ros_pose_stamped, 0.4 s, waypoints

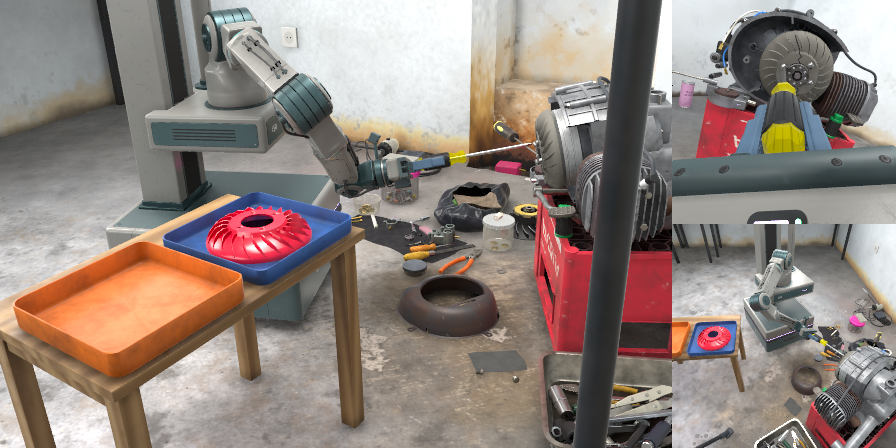R 552 1 372, 97 13 18, 4 -92 40, 31. Base. Camera 746 -1589 952, -25 87 -42, 97 25 -6
pose: {position: {x: 0.5517, y: 0.0011, z: 0.3717}, orientation: {x: 0.615, y: 0.173, z: 0.761, w: 0.112}}
gripper: {position: 0.0308}
base: {forward: 0.0000, left: 0.0000, turn_left: 0.000}

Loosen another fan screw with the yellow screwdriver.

pose: {position: {x: 0.5522, y: 0.0035, z: 0.3729}, orientation: {x: 0.620, y: -0.144, z: 0.723, w: -0.267}}
gripper: {position: 0.0210}
